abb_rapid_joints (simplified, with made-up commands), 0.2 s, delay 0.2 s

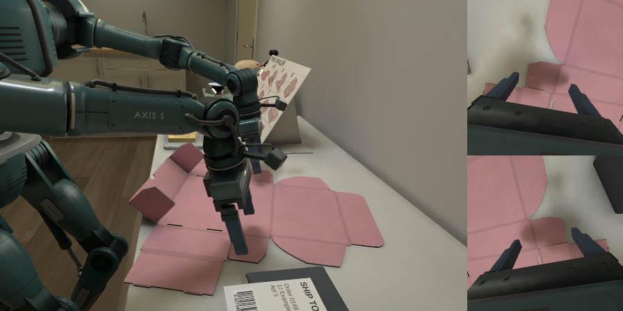R joints 78 27 -90 66 75 -67 42, 624 -168 844, 26 6 -96, 1 -100 -6, 100. L joints 76 21 -86 64 70 -70 46, 622 125 845, 26 -5 -97, 2 -100 6, 100. Torso joints 383. Base. Camera 667 -641 1179, -13 91 -39, 99 16 3
T_ROB_R: MoveAbsJ [77.7,27.0,-90.2,65.8,74.5,-66.6,41.9], v10, fine, tool0;
T_ROB_R: g_MoveTo 100.4;
T_ROB_L: MoveAbsJ [75.7,21.2,-86.1,63.6,70.4,-70.1,45.9], v10, fine, tool0;
T_ROB_L: g_MoveTo 100.4;
Set_torso [383.3];
Set_base [0.0,0.0,0.0];

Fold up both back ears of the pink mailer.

T_ROB_R: MoveAbsJ [76.2,25.9,-90.2,63.4,74.0,-65.2,41.3], v50, fine, tool0;
T_ROB_L: MoveAbsJ [74.3,19.9,-86.2,60.6,70.1,-68.4,44.3], v60, fine, tool0;
Set_base [0.0,0.2,0.0];
